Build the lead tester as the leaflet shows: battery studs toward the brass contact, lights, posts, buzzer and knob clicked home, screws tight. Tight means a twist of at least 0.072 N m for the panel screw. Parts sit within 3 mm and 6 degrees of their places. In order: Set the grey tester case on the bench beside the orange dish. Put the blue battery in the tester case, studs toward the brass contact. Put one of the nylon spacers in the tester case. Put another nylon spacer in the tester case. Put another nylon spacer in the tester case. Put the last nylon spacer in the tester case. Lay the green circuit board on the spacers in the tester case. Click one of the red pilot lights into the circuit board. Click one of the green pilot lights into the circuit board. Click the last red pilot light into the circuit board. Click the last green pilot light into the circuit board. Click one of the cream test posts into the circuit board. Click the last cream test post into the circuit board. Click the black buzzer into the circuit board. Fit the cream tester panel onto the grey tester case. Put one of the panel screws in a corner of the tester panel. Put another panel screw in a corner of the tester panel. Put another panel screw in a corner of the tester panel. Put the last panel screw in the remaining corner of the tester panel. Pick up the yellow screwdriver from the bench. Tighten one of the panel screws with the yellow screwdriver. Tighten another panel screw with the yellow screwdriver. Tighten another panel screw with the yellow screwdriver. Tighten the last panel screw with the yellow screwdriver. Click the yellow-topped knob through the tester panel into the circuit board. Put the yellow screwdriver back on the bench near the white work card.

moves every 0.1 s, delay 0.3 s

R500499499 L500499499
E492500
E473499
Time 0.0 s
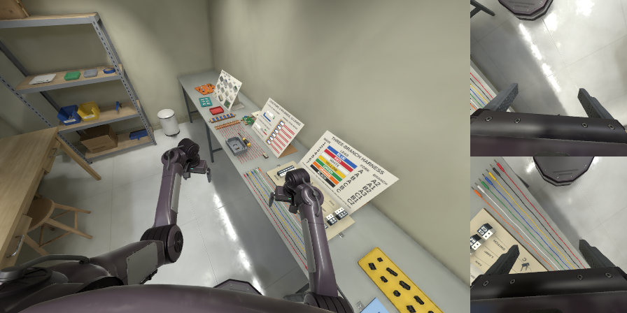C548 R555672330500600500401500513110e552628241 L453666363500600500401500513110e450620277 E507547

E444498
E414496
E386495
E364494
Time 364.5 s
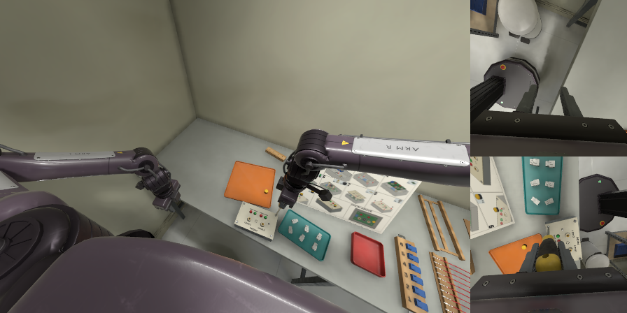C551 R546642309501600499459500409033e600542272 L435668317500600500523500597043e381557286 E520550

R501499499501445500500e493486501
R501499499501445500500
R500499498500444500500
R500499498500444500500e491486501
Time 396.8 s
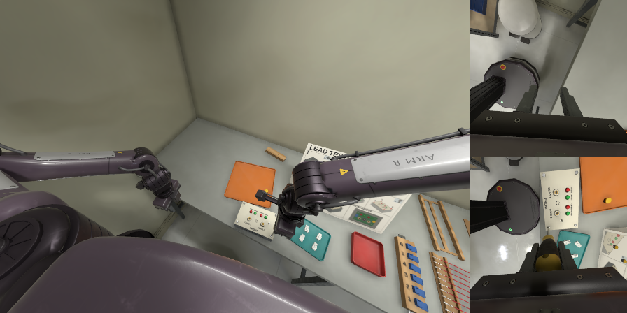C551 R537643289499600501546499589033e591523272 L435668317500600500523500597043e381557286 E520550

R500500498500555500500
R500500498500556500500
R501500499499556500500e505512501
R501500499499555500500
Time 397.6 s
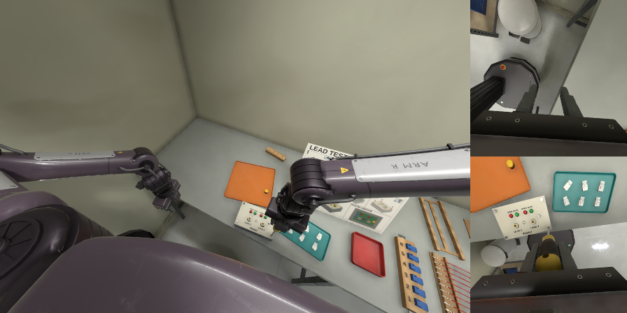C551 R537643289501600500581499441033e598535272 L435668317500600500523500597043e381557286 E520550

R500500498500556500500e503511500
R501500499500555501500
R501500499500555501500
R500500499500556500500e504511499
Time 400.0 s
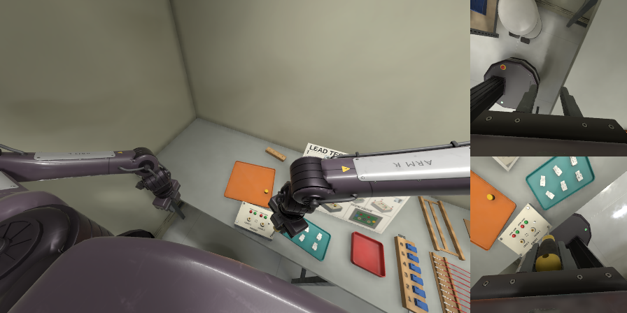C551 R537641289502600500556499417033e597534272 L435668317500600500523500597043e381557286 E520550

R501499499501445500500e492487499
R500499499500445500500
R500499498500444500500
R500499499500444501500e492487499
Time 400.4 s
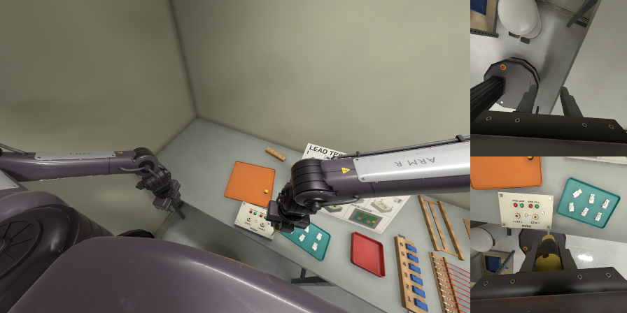C551 R537642289501600501599499487033e595529272 L435668317500600500523500597043e381557286 E520550

R501499498500445501500
R501499499501445500500
R500499499501444500500e488488500
R500499498500445500500
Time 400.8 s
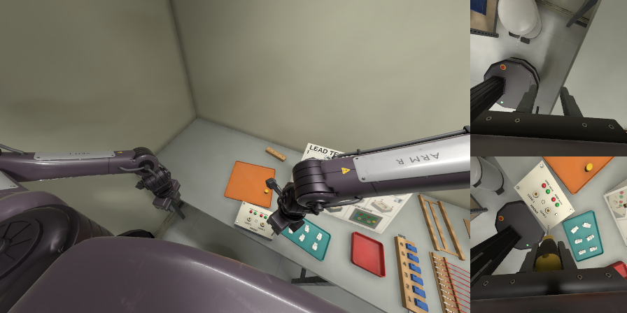C551 R537641289499600501574500567033e591523272 L435668317500600500523500597043e381557286 E520550

R501499498500445500500
R501500499500448500500e497498500
R501503499500468500500
R501506499500494500500
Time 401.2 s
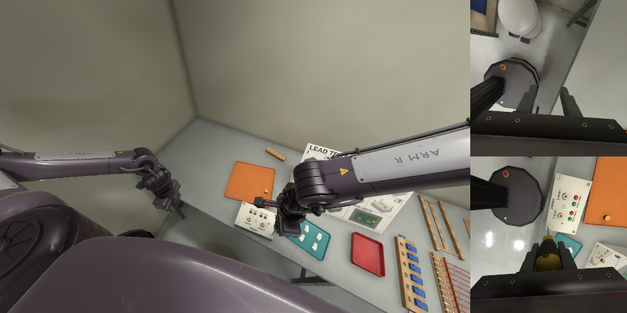C551 R537641288499600500499500600033e586517271 L435668317500600500523500597043e381557286 E520550

R501504499500522500500
R500501499500545500500
R501500499500554500500
R501500498500555500500
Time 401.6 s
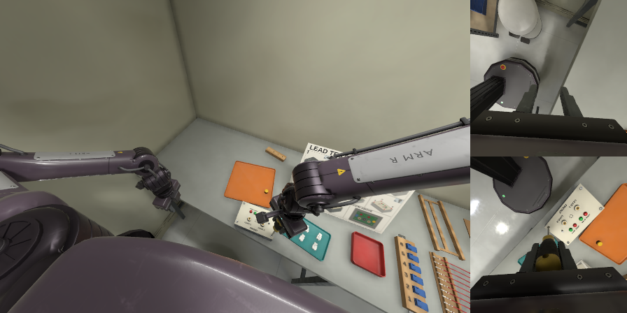C551 R537643289499600500467500595033e585517272 L435668317500600500523500597043e381557286 E520550

R501500498500555500500e510513501
R501500499500556500500
R501500499500555500500
R501500499500555500500e507513501
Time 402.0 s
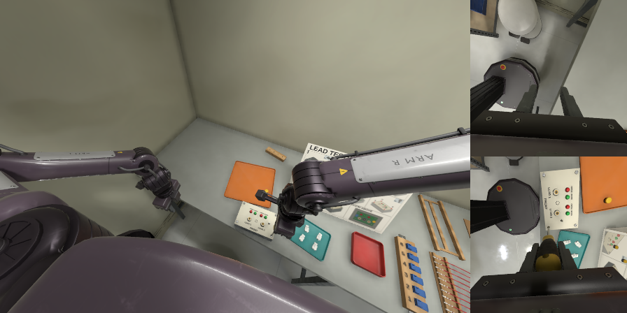C551 R537643289499600501547500588033e591523272 L435668317500600500523500597043e381557286 E520550

R501500499500556500500
R500500498500556500500
R500500498500555500500e504512501
R501500499500555500500
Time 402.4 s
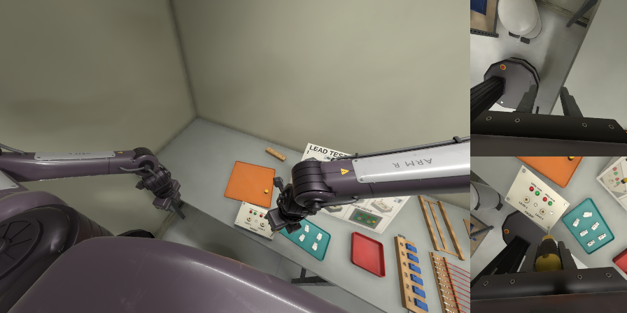C551 R537643289500600501599500512033e596531273 L435668317500600500523500597043e381557286 E520550

R501500499500555500500
R501500498500555500500e504512500
R500500498500556500500
R500500498500556500500
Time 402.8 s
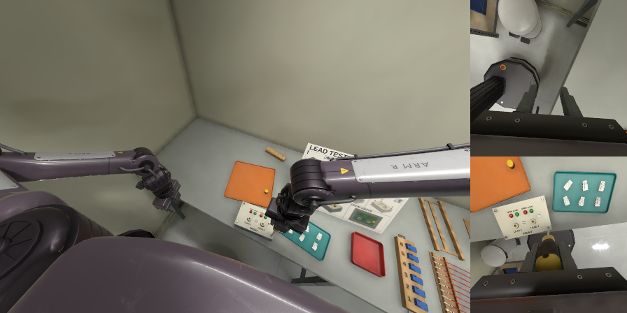C551 R537643289501600501581500441033e598535273 L435668317500600500523500597043e381557286 E520550

R500500499500555500500e503507500
R501500499499555500500e501503500
R500500499500556500500
R500500498500556500500e504510499
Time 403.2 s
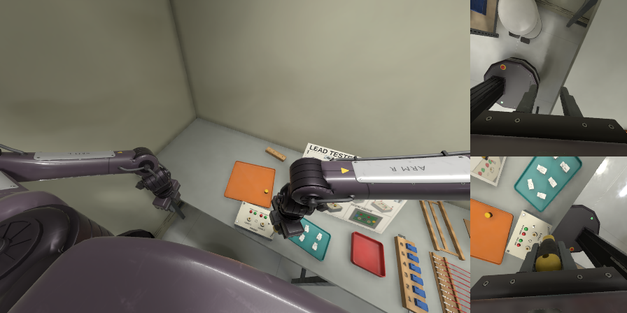C551 R537643289501600500509500400033e600540272 L435668317500600500523500597043e381557286 E520550

R501500498500555500500
R501500499500551501500
R501500499500532500500
R500500499500511500500
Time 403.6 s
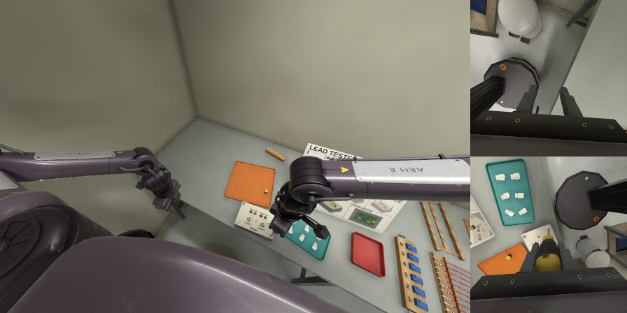C551 R537643289501600499430500428033e601544272 L435668317500600500523500597043e381557286 E520550

hold
hold
R500496498
R501494498500496500500
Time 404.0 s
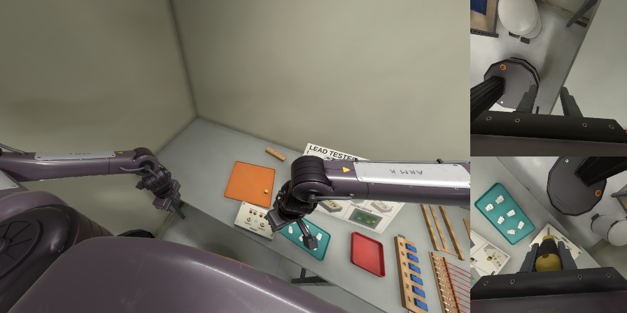C551 R537643289500600499408500460033e602547271 L435668317500600500523500597043e381557286 E520550

R501495499500476500500e497490501
R500497499500455500500e494487503
R500498498500446500500
R501499499500445501500
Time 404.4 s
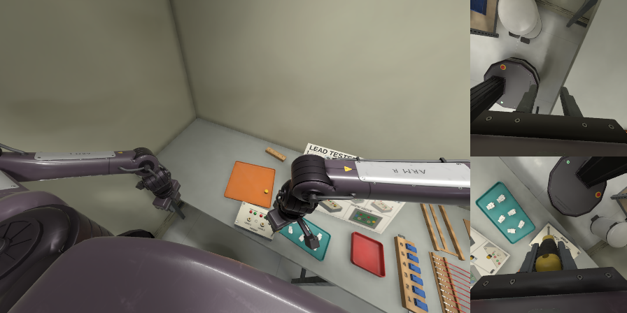C551 R537642288500600499412500453033e603546271 L435668317500600500523500597043e381557286 E520550

R501499499501445501500e496488500
R501499499501445500500
R501499499501445500500
R500499499500445500500e495488501
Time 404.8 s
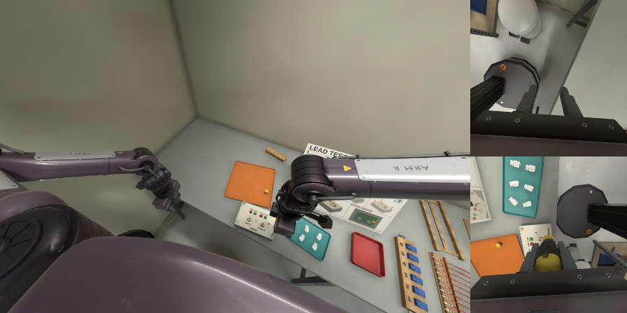C551 R537642289501600499474499404033e601541272 L435668317500600500523500597043e381557286 E520550

R500499498500445500500
R501500498500444500500e493487501
R501500499501444500500
R501499499501445500500
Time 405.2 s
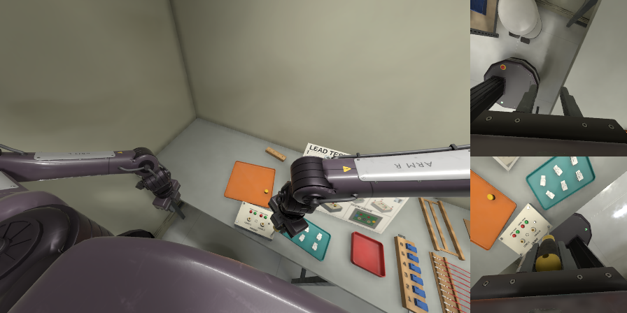C551 R537641289501600500555499417033e598536272 L435668317500600500523500597043e381557286 E520550

R501499499500445500500e493489500
R500499499500445501500
R500499499500445501500e493487499
R500499499500444500500
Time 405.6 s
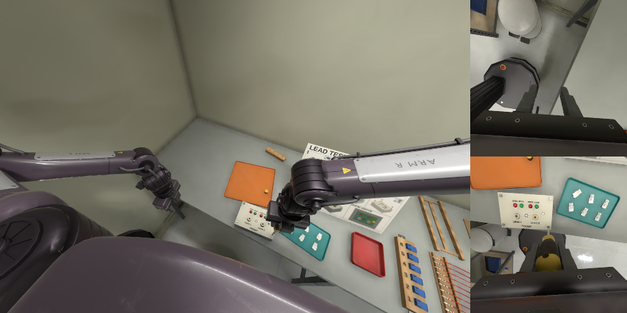C551 R537642289501600501599499487033e596531272 L435668317500600500523500597043e381557286 E520550

R500499498500444500500
R501499498500445500500e491487499
R501499498500445501500
R500499499500444501500
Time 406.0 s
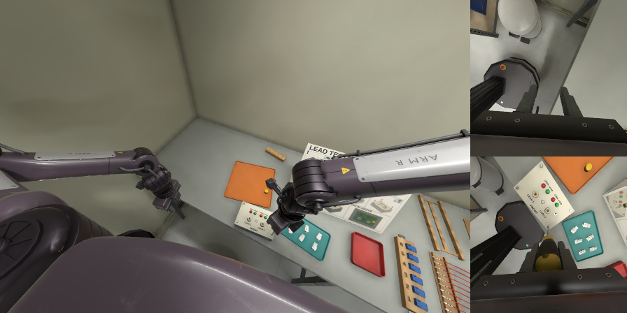C551 R537642289500600501574499567033e593525272 L435668317500600500523500597043e381557286 E520550

R501499499501444500500e487487500
R501500499501448500500
R501503498500468500500
R501506499500493500500
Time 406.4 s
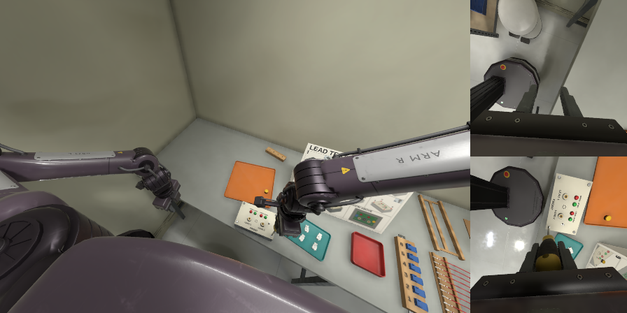C551 R537642289499600500498500600033e589520272 L435668317500600500523500597043e381557286 E520550

R500504499500521500500
R500501499500541500500
R501500499500549500500e510511501
R501500498500551500500
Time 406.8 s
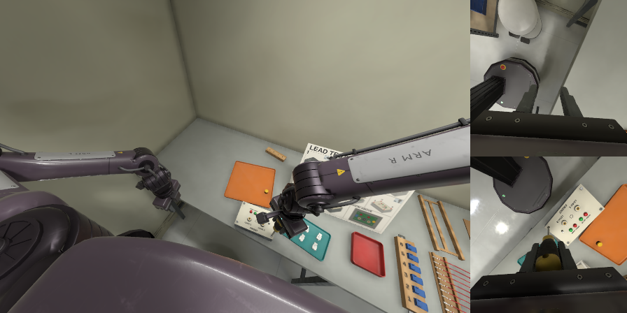C551 R537643289499600500467500594033e585517272 L435668317500600500523500597043e382557286 E520550

R501500498500551500500
R501500499500551500500
R501500499500551500500e507511501
R501500499500551500500
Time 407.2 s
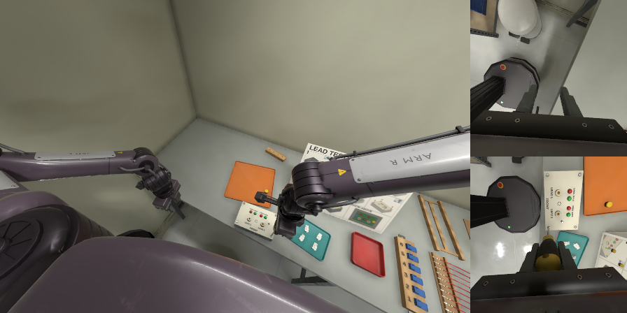C551 R537643289499600501540500592033e589522273 L435668317500600500523500597043e381557286 E520550

R501500498500550500500
R500500498500550500500e505511501
R500500499500551500500
R501500499500551500500
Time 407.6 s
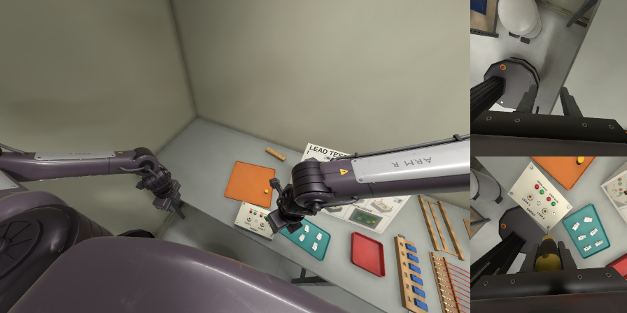C551 R537644289500600501593500536033e594528273 L435668317500600500523500597043e381557286 E520550

R501500499500551500500
R501500498500547500500e504509500
R501500498500529500500
hold
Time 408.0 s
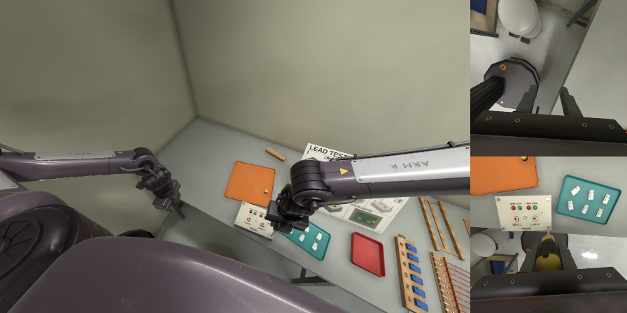C551 R537643289501600501592500460033e597533273 L435668317500600500523500597043e381557286 E520550

hold
hold
R500500499500513500500
R500500499500525500500
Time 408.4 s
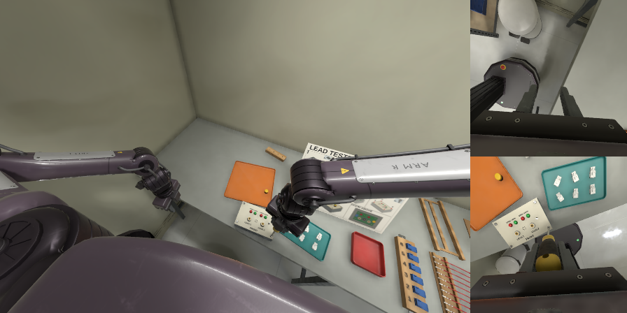C551 R537643289501600501572500431033e598535272 L435668317500600500523500597043e381557286 E520550

R501500499500529500500
R501500498500529500500
R501500498500529500500e502505500
R501500499500529500500
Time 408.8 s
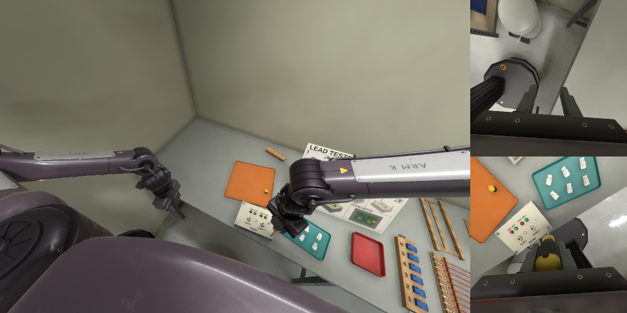C551 R537643289501600500553500415033e598537273 L435668317500600500523500597043e381557286 E520550

R500500499500529500500
R500500499500529500500
R501500499500529500500
R501500498500530501500e501504499
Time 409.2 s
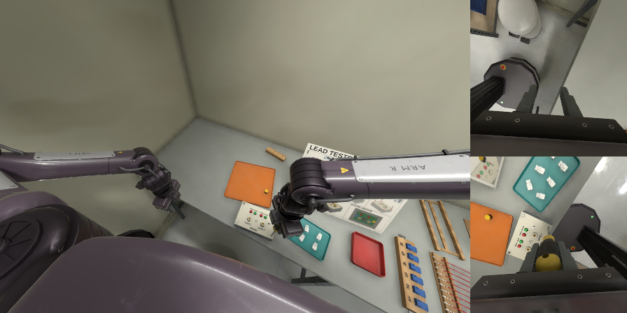C551 R537643289501600500510500401033e600540272 L435668317500600500523500597043e381557286 E520550

R500500498500530500500
R500500498500529500500
R500500499500529500500
R500500499500529500500
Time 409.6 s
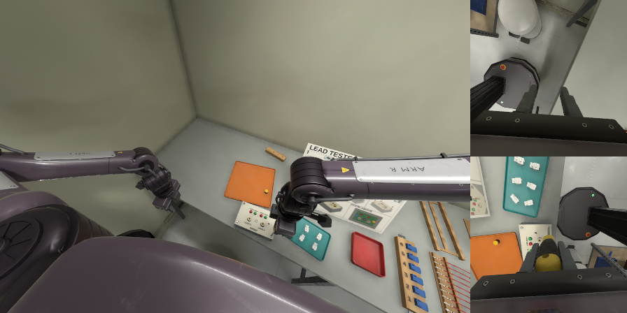C551 R537643289501600499465500406033e601542272 L435668317500600500523500597043e381557286 E520550

R501500499500529501500
R501500498500529501500
R500500498500529500500e501503500
R500500499500529500500
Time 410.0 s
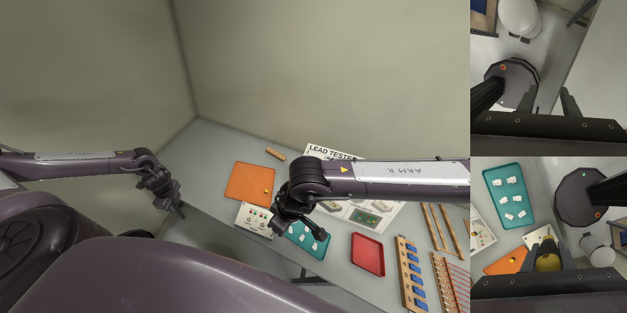C551 R537643289501600499428500431033e601545272 L435668317500600500523500597043e381557286 E520550

R500500499500529500500
R500500499500528500500
R501500499500518501500
hold
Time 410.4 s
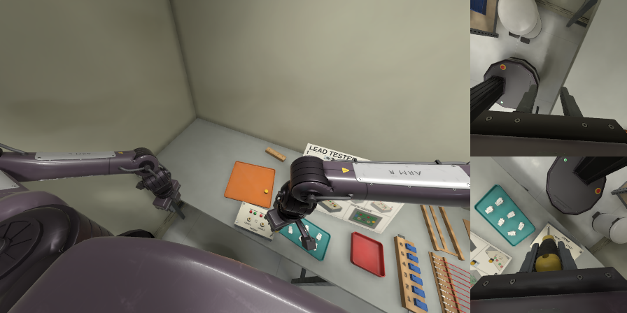C551 R537644289500600499405500469033e603548271 L435668317500600500523500597043e381557286 E520550

R500500498
hold
R500500499500500500500
R500500499500498500500
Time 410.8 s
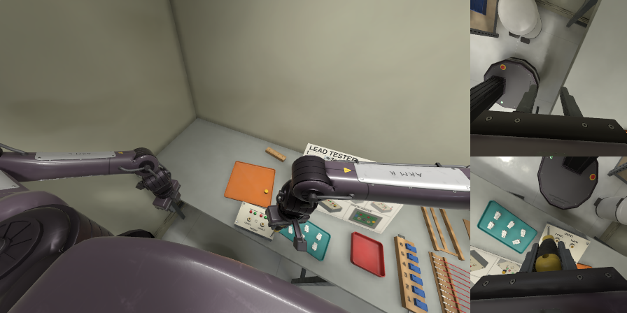C551 R537644289500600499401499489033e604550271 L435668317500600500523500597043e381557286 E520550

R500500499500497500500
R501499498500500501500
R501499498500504501500
R500498498500501500500
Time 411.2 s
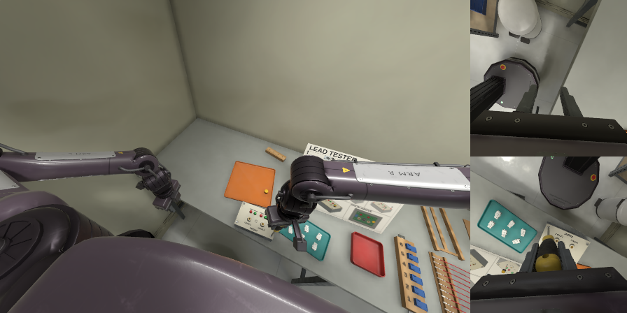C551 R537644289500600499401500488033e603550271 L435668317500600500523500597043e381557286 E520550

R500498499500496500500
R500497499500499500500
R500497499500504500500
R501498498500501500500
